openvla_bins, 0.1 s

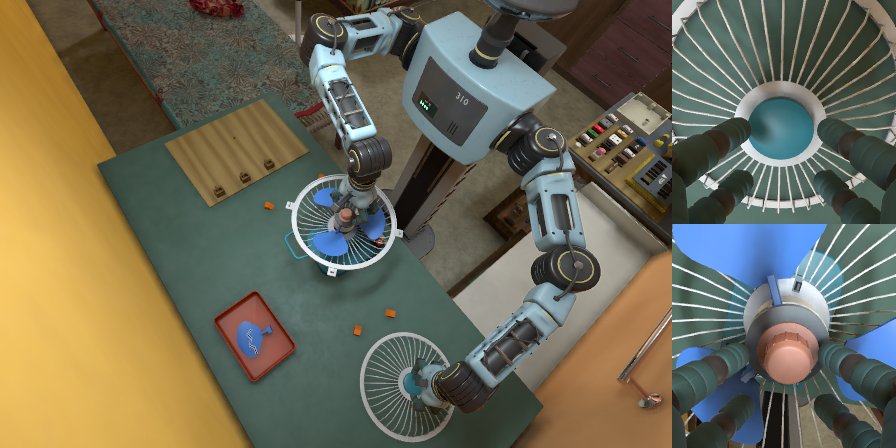R 41 -37 833, -11 43 90, -74 -64 21, 40, tips 18 -28 131, 19 28 131, -19 27 131, -19 -27 131. L 211 397 805, -11 43 89, -15 88 -45, 38, tips 19 27 131, 19 -27 131, -19 -27 131, -19 27 131. Base. Camera 971, 11 -43 -89

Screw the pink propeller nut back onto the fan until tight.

125 127 128 133 108 87 89 128 128 128 128 128 128 128 128 128 128 128 128 128 128 128 128 128 128 88 128 128 128 128 128 128 128 128 128 128 128 128 128 128 128
